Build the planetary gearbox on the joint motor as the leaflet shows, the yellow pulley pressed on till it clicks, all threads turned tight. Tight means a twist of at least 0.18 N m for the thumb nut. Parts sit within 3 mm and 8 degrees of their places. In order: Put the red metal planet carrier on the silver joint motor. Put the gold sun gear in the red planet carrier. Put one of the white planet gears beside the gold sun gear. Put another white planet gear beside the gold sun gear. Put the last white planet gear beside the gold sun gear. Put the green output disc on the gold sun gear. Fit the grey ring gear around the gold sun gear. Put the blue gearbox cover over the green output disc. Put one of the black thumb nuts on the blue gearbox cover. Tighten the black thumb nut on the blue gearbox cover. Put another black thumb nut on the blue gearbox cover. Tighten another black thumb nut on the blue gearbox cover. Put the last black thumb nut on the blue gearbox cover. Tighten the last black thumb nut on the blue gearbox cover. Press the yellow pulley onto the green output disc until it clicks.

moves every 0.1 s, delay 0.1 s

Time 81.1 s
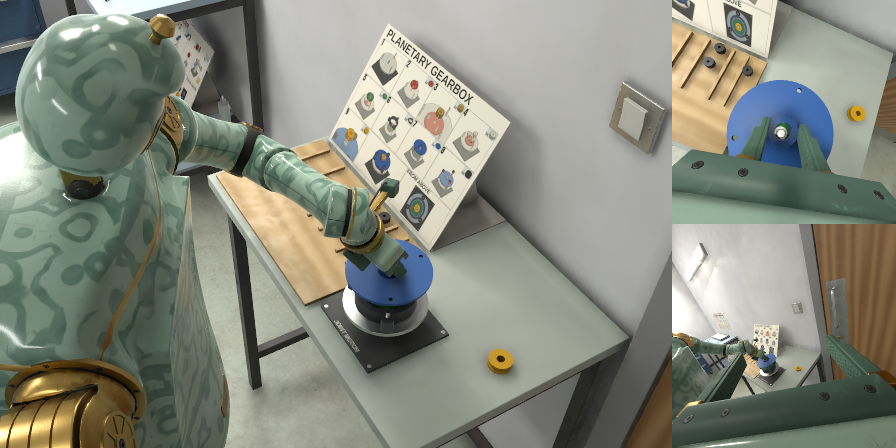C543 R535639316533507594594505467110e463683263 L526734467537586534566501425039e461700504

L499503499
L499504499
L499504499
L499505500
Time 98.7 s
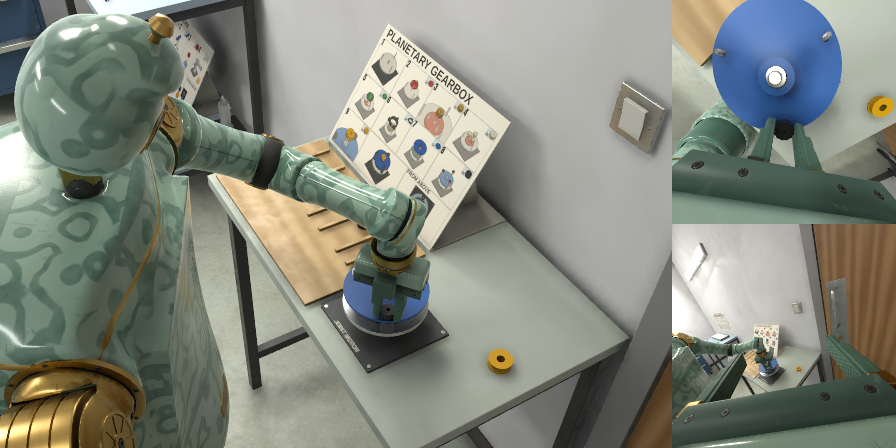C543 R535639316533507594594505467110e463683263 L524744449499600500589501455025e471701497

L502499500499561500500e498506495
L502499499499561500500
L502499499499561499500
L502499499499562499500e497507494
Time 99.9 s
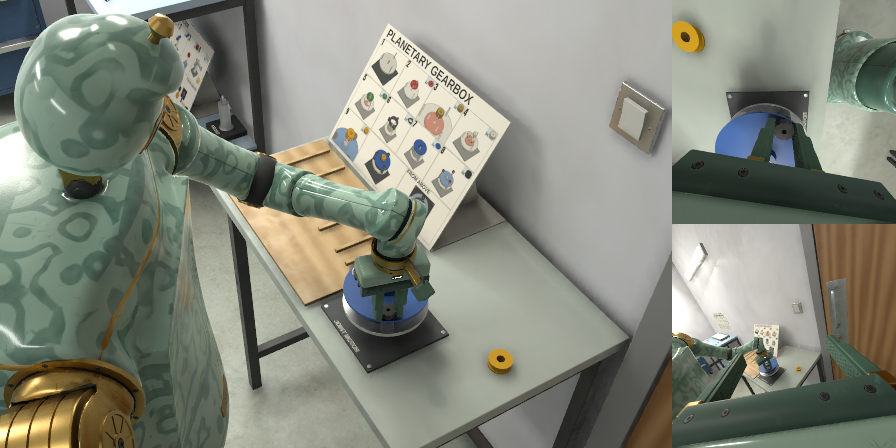C543 R535639316533507594594505467110e463683263 L524744449499600500403499475026e468707491

L501500499500493500500
L499500501500471500500
L499500501500452500500e502496506
L500500500500442500500
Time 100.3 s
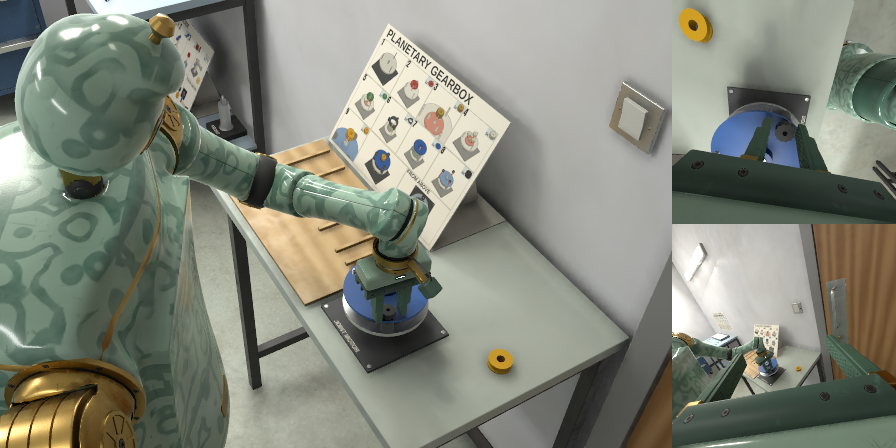C543 R535639316533507594594505467110e463683263 L524744449499600499412499452034e468707491

L500500500501440500500e503495505
L499499500501440500500
L499499500500439500500e502496504
L500500500500440500500
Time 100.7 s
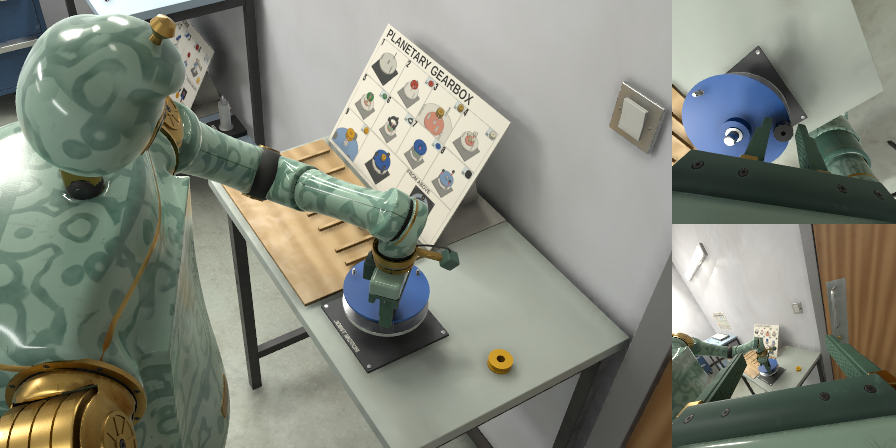C543 R535639316533507594594505467110e463683262 L524744449499600499491499400034e469705494

L500500500500440500500
L500499500501441500500e502495504
L499499500501440500500
L499500500500440500500e501496503
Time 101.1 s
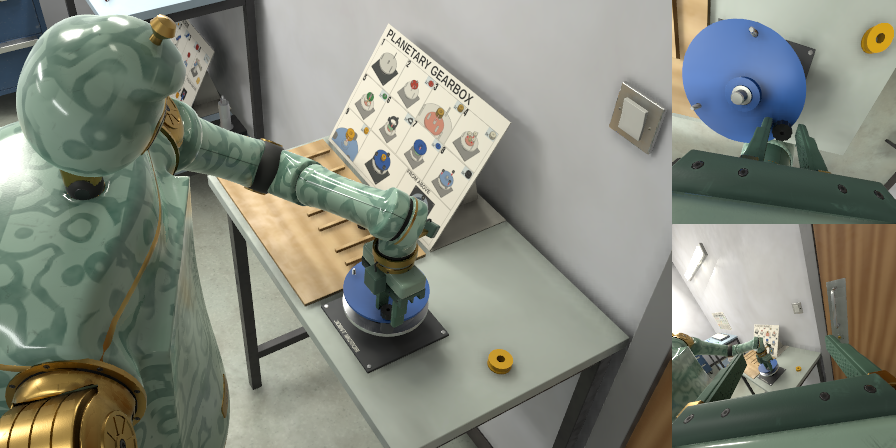C543 R535639316533507594594505467110e463683262 L524744449499600500562500421034e470703495

L499500500500440500500
L500500500500440500500e502496503
L500499500501440500500
L499500500500440501500e502496502
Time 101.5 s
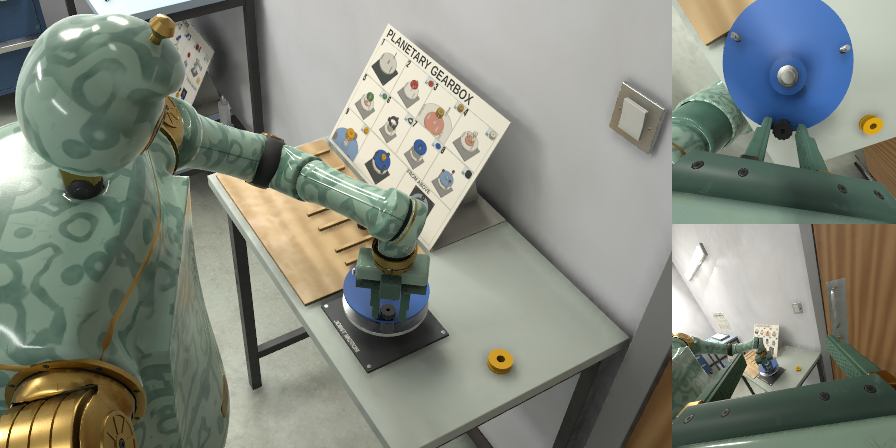C543 R535639316533507594594505467110e463683263 L524744449500600499600500497034e471701497

L499499500500440500500
L499500500500440500500
L500500500501440500500e503497502
L500500500500440500500
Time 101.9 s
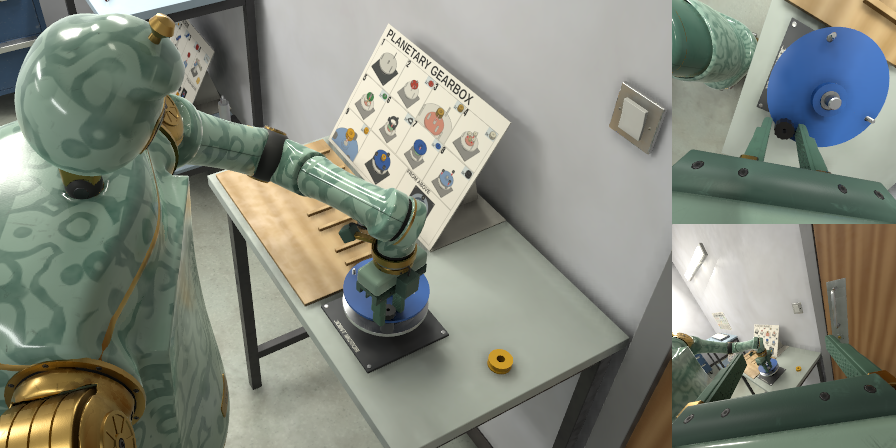C543 R535639316533507594594505467110e463683263 L524744449500600500567500575034e472699498

L500499500500440500500
L500499501500441500500e502496502
L499500500500440500500
L499500500500439500500
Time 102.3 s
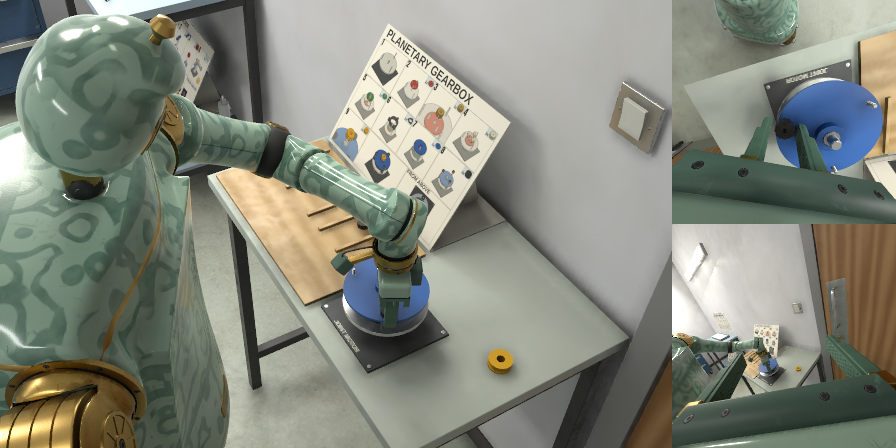C543 R535639316533507594594505467110e463683262 L524744449500600500486500599034e473697499

L500499500500440500500e502496502
L500499500500441500500
L499500500500444500466
L499500500500460500500
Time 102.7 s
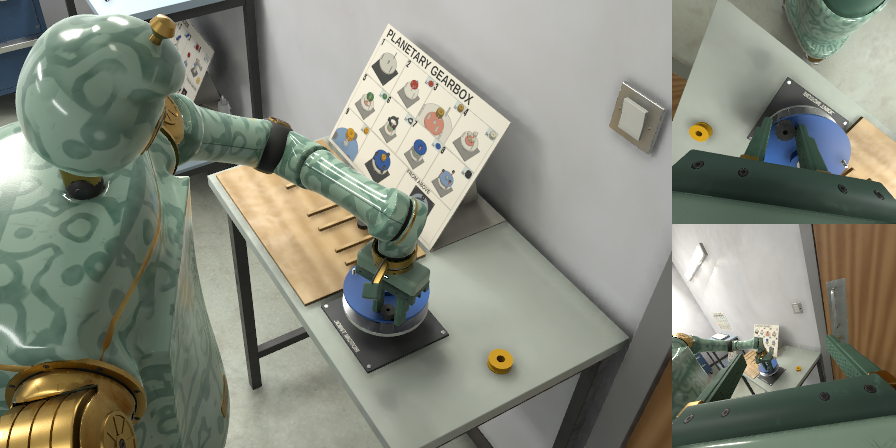C543 R535639316533507594594505467110e463683262 L524744449500600499415500553034e473696500

L500500500500480500500
L501499499500493500500
L501499499500498500500
hold
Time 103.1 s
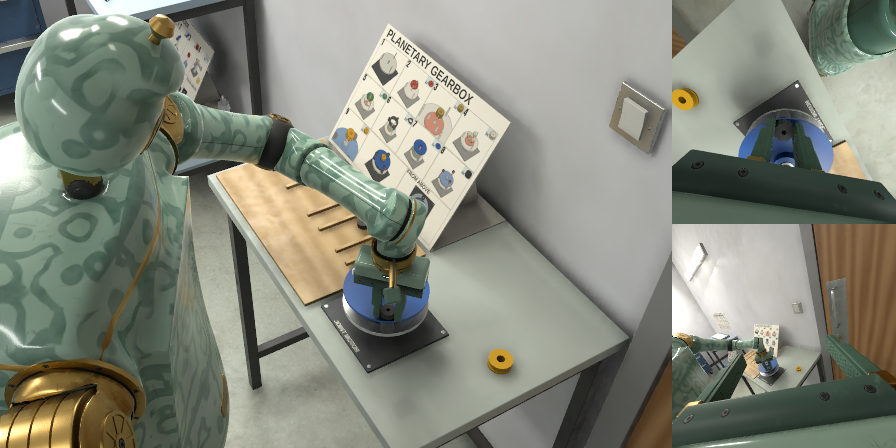C543 R535639316533507594594505467110e463683263 L524744449500600499404500527025e474694501

hold
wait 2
L501499499500504500500e499503498
L501499499500511500500e499504497
L501499499500530500500
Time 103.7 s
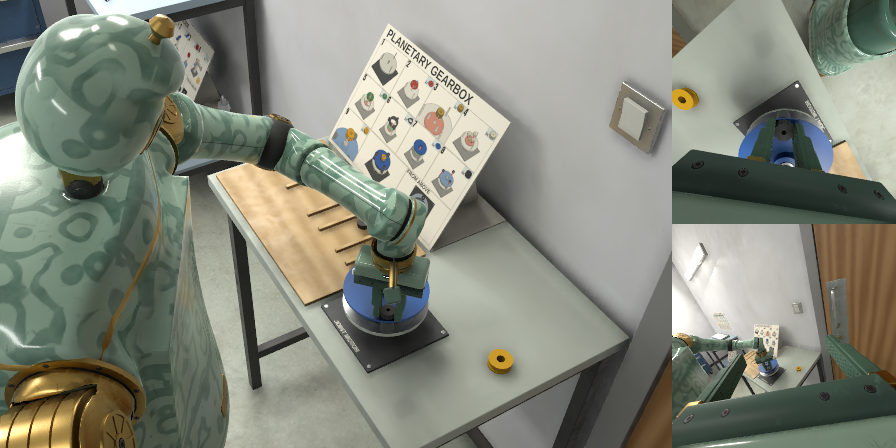C543 R535639316533507594594505467110e463683262 L524744449500600500405500530025e473695501

L501499499499549500500
L501499499499559500500e499504497
L501499499499562500500
L501499499500562500500
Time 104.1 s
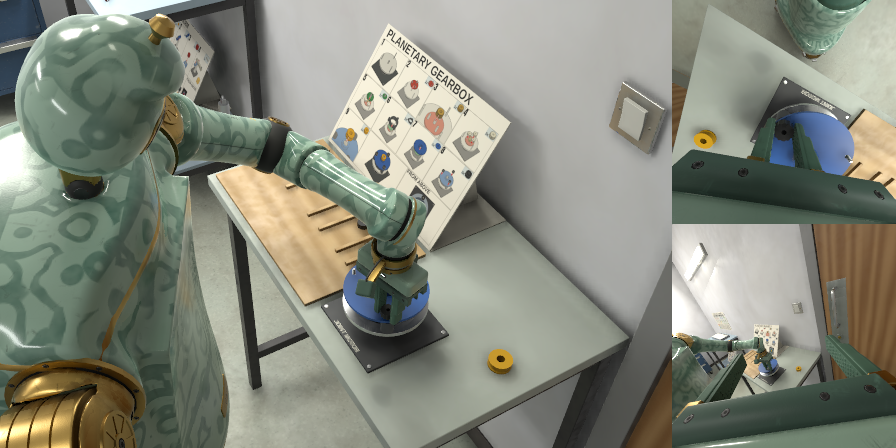C543 R535639316533507594594505467110e463683262 L524744449499600499436500577025e473696500

L501499499499562500500e499505496
L501499499499562500500
L501499499499561500500
L501499499499561499500e498506496
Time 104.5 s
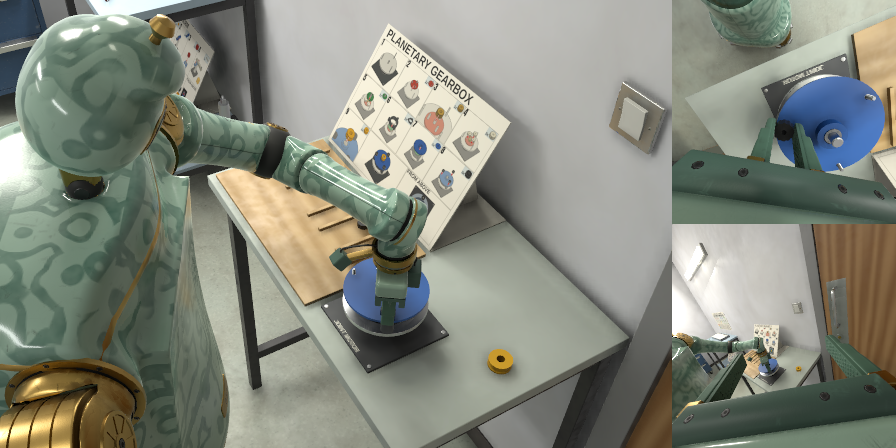C543 R535639316533507594594505467110e463683262 L524745449499600500518500598025e472698499

L501499499499561500500
L501499499499561500500
L501499499499562500500e497505495
L501499499499562500500
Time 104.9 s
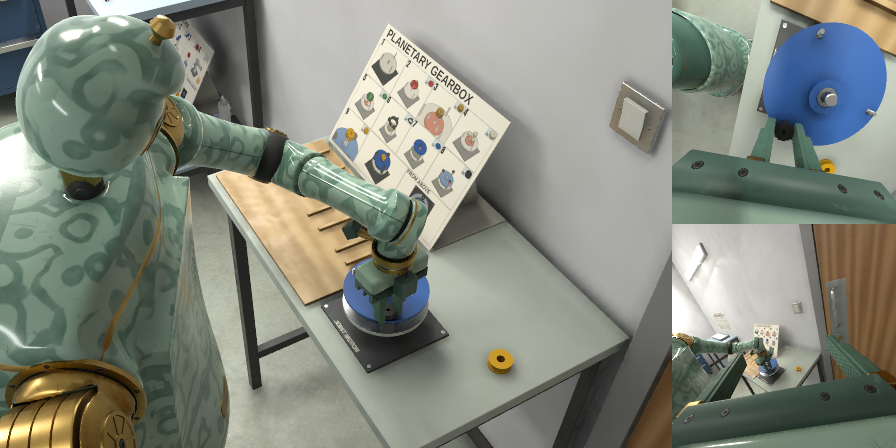C543 R535639316533507594594505467110e463683262 L524745449499600500587501550025e472699498

L501498499498561500500
L501498499499561500500e498506496
L501498499499561500500
L501498499499561500500
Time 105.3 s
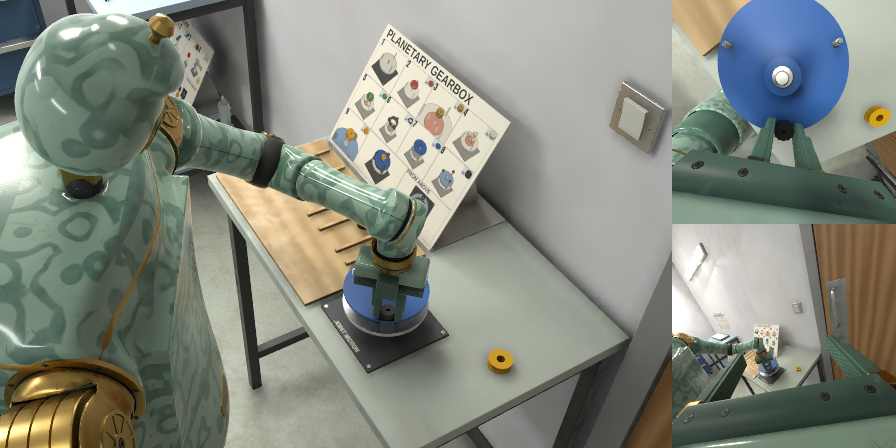C543 R535639316533507594594505467110e463683263 L524745449499600500594501465025e470701497

L501498499499561500500e498505495
L501498499499562500500
L502498499499562500500e498506494
L502498499499561499500
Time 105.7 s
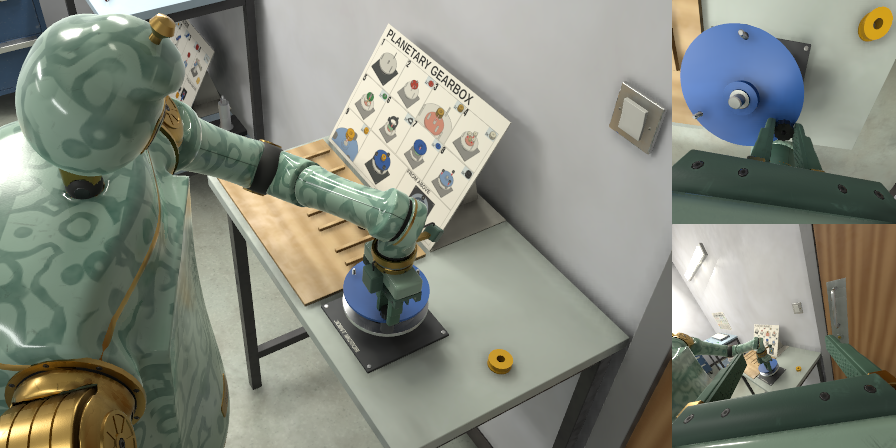C543 R535639316533507594594505467110e463683263 L524745449499600500533500406025e470703495

L502498499499561499500e497506495
L502498499499561499500
L502498499499561500500e497507494
L502498499499561500500
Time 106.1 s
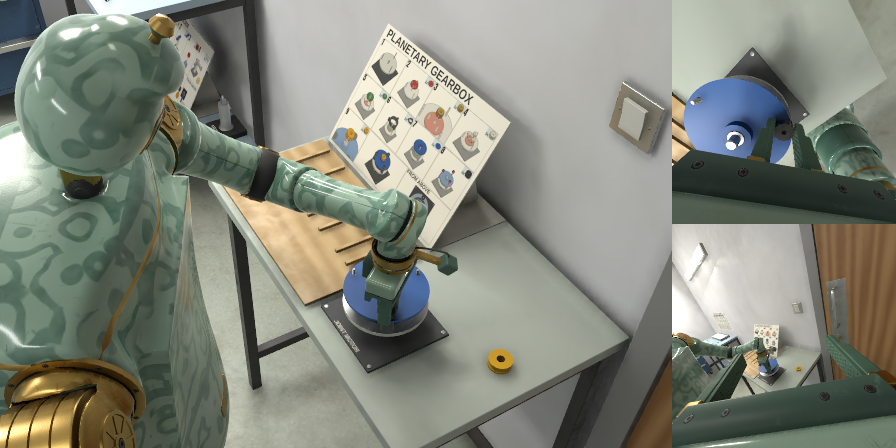C543 R535639316533507594594505467110e463683263 L524745449499600500450500414025e469705493

L502498499499558500500
L502498499499541499500e497504496
L502498500499521500510
L502498500499505500500
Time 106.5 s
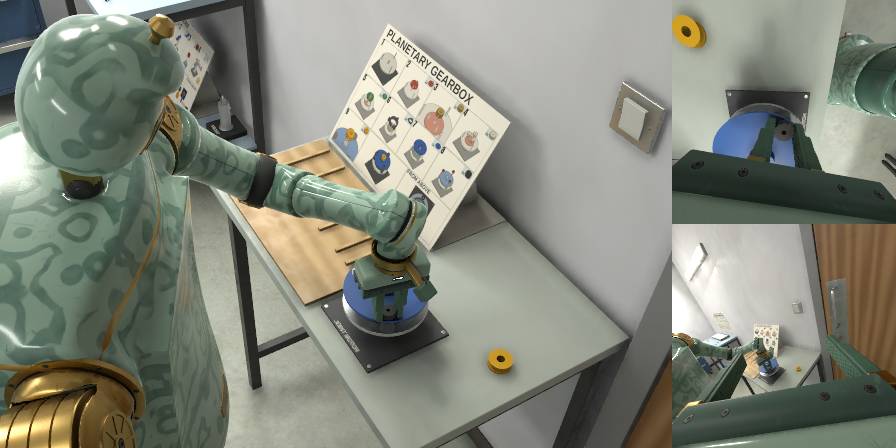C543 R535639316533507594594505467110e463683263 L524745449499600500404499472025e468708491

L502498500499493500500
L500499500500472500500e500499502
L499499500500452500500
L499500500501442499500
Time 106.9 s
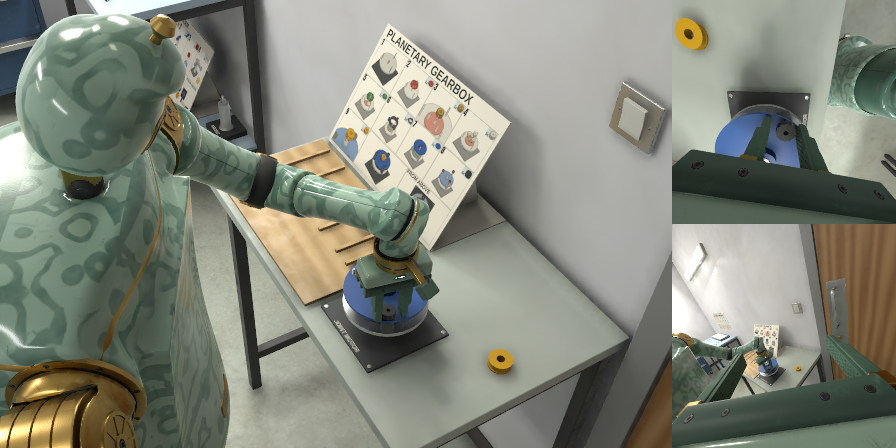C543 R536639316533507594594505467110e463683263 L524744449499600499408499460035e468707491

L500500500501440500500e502496505
L499500500500440500500
L499499500500440500500
L500499500501440500500e502495504
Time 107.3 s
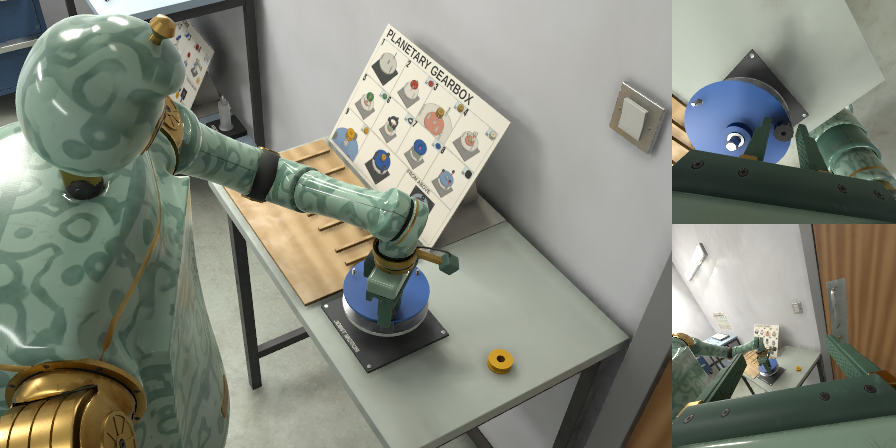C543 R535639316533507594594505467110e463683262 L524744449499600499470499405035e469705493

L500500500500440500500
L500500500500440500500
L499499500501440500500e502496504
L499499500501440500500
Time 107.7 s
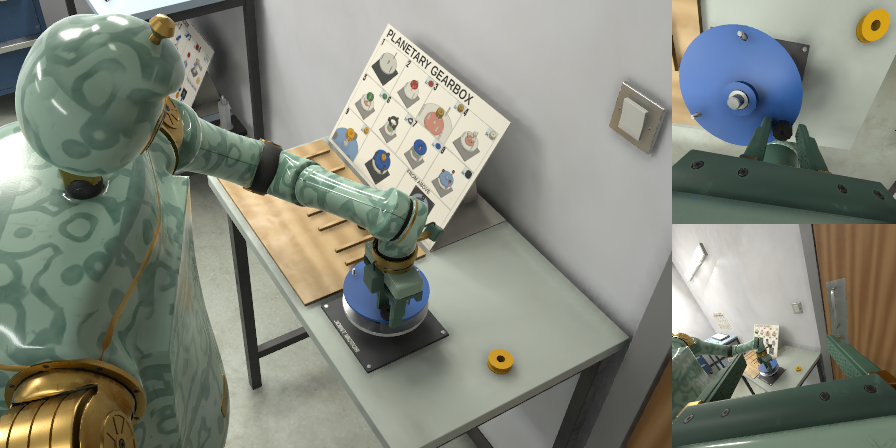C543 R535639316533507594594505467110e463683263 L524744449499600499553500415035e470703495

L499500500500440500500
L500500500500440500500e502496503
L500500500500440500500
L500499500500440500500
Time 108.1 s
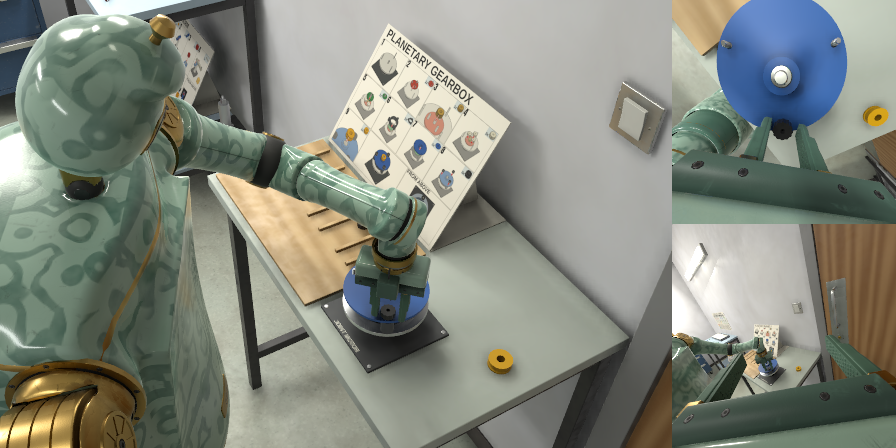C543 R535639316533507594594505467110e463683262 L524744449500600500599500486035e471701497

L500499500501440500500e502496503
L499500500500441501500
L499500500500440500500
L500499501501440500500e502496502
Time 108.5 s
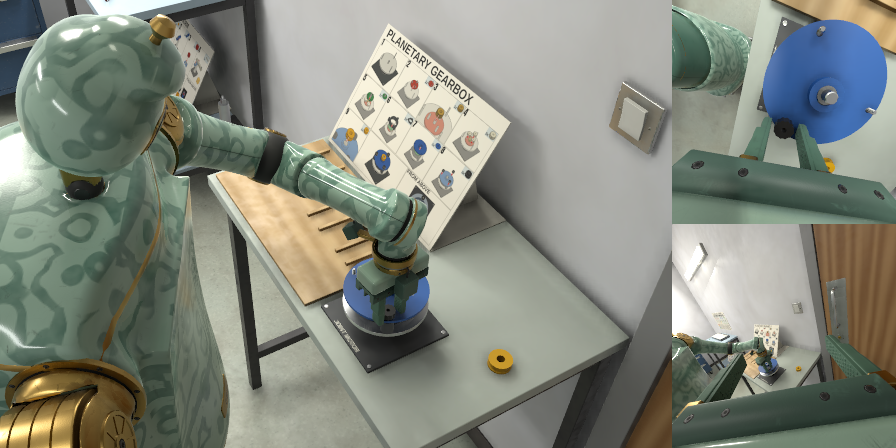C543 R535639316533507594594505467110e463683262 L524744449499600499574501567035e472699498

L500499500500440500500
L500499499500440500500
L499500500500441500500e502496502
L499500500500440500500
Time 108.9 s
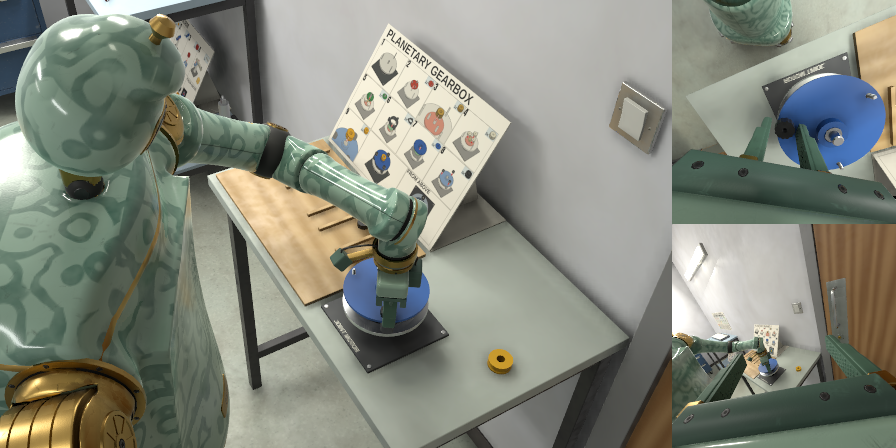C543 R535639316533507594594505467110e463683263 L524744449500600500496500600035e473697499

L499500500500440500500
L500499500501440500500e502497502
L500499500501443500465
L499500500500461500500
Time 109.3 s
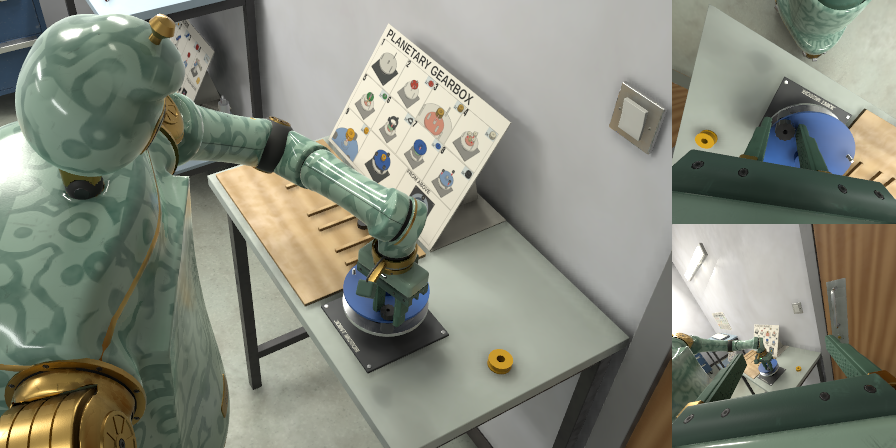C543 R535639316533507594594505467110e463683263 L524744449500600500421500562035e474695500

L501500499499481500500
L501500499500493500500
L501500499500498500500
hold
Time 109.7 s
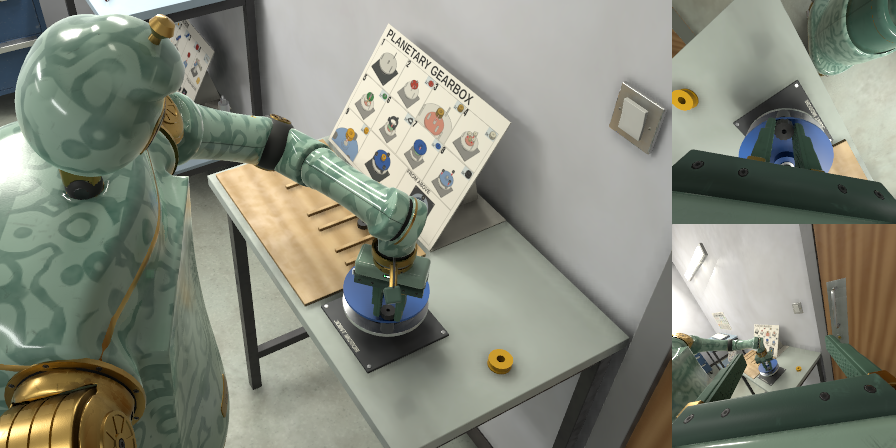C543 R535639316533507594594505467110e463683263 L524744449499600500404499528024e474694501

hold
L501500499500504500500
L501500499500511500500
L501500499499530500500
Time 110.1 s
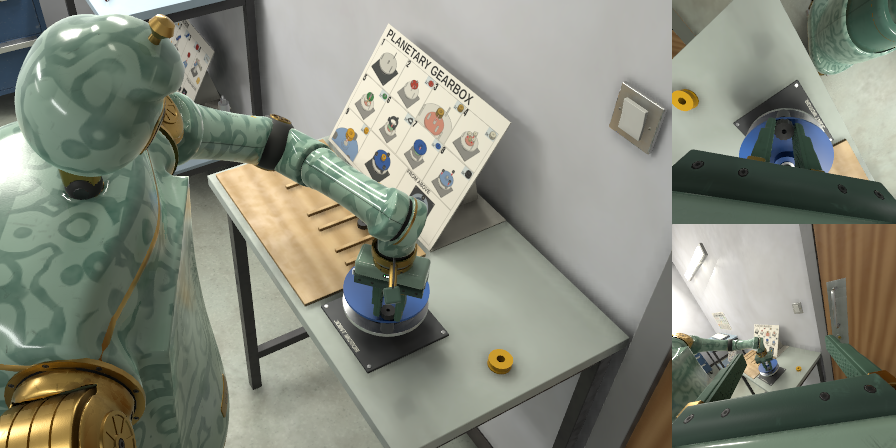C543 R535639316533507594594505467110e463683263 L524744449499600500405499531024e474694501

L501500499499549500500e497506497
L501500499499558500500
L501500499499561500500
L501500499499561500500e498505497
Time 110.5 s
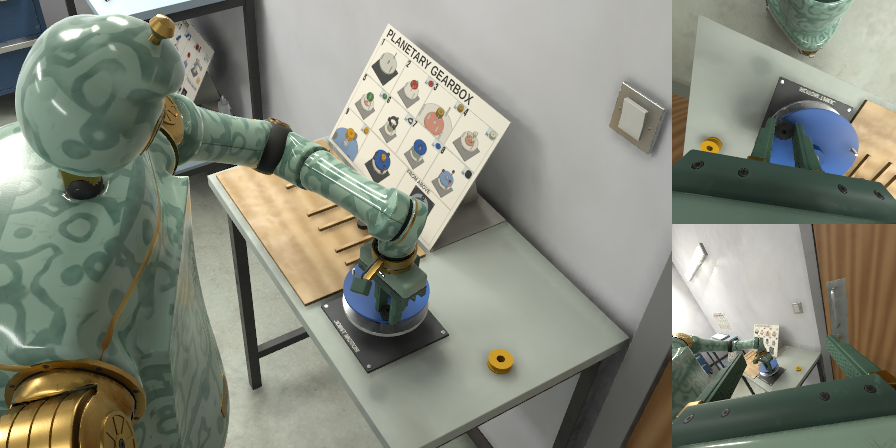C543 R535639316533507594594505467110e463683262 L524744449499600500445500583024e473696500

L501500499499562500500
L501500499499561500500
L501500499499561500500e497506496
L501500499498561500500
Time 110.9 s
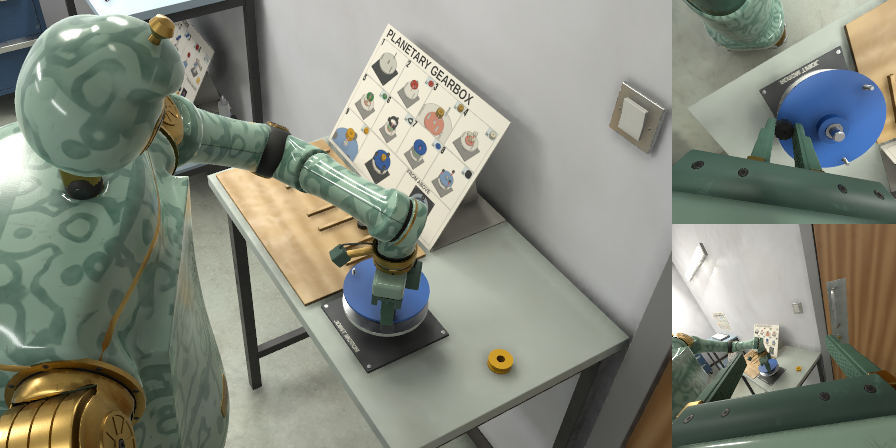C543 R535639316533507594594505467110e463683262 L524744449499600500539500592024e473698499

L501500499498561500500
L501500499499562500500e497506496
L501500499499561500500
L501500499499562500500
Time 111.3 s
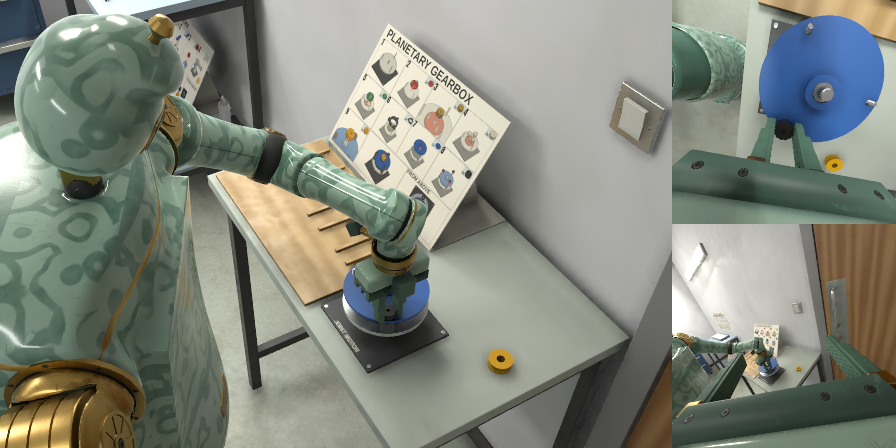C543 R535639316533507594594505467110e463683263 L524744449499600500596501529024e471700498

L501500500499561500500e498506496
L501500500499561500500
L501500500499562500500
L502500499499562500500e498506494
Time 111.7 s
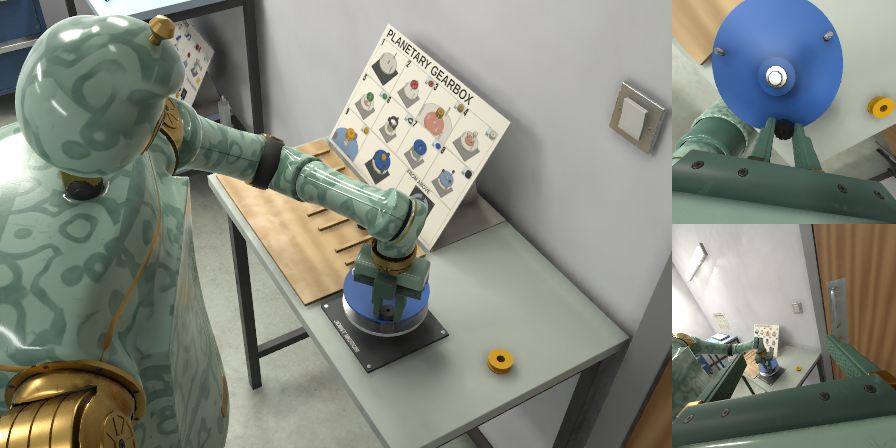C543 R535639316533507594594505467110e463683262 L524745449499600500589501455024e471701497

L502500499499561500500
L502500499499561499500
L502500500499562499500e496506495
L502500499499561499500
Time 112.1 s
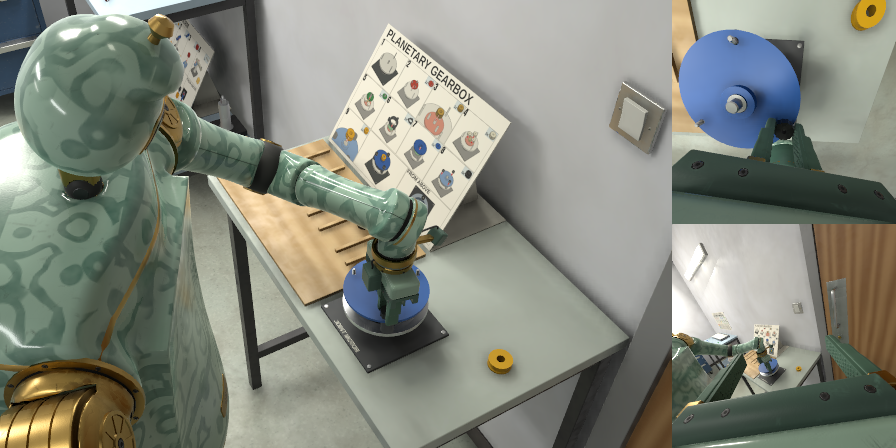C543 R535639316533507594594505467110e463683263 L524745449499600500523500403024e470703495

L502500499499561499500e496507494
L502500499499561499500
L502500499498561500500e496508494
L502500499498562500500
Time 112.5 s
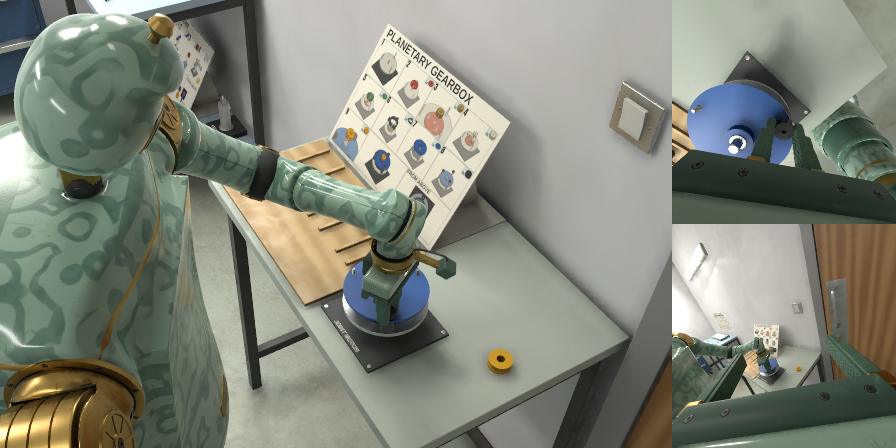C543 R535639316533507594594505467110e463683263 L524745449499600500432500426024e469706493

L502500499499558500500
L502500499499541500500e498505494
L502500499499520500510
L502500499499505500500
